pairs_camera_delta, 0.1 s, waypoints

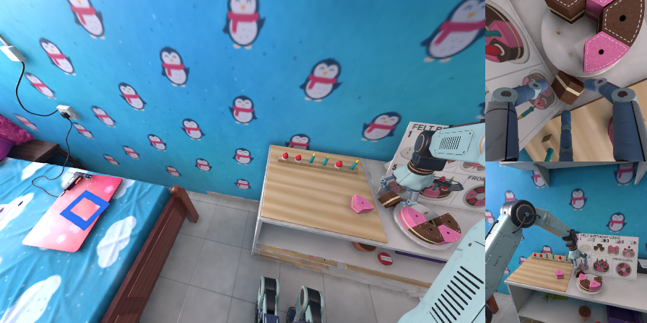R 592 118 609, 28 65 71, -92 39 0, 65, tips 0 -41 146, 35 20 147, -35 20 147. Base. Camera 615, 0 -64 -77

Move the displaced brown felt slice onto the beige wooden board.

position x=-1 y=+12 z=+14 rotation rx=+0.0 ry=-0.3 rz=+0.2 grip=+1 thumb thumb_x=+0 thumb_y=-1 thumb_z=+0 index index_x=+0 index_y=+1 index_z=+0 middle middle_x=+0 middle_y=+0 middle_z=+0 | base forward=+0 left=+0 turn_left=+0.0
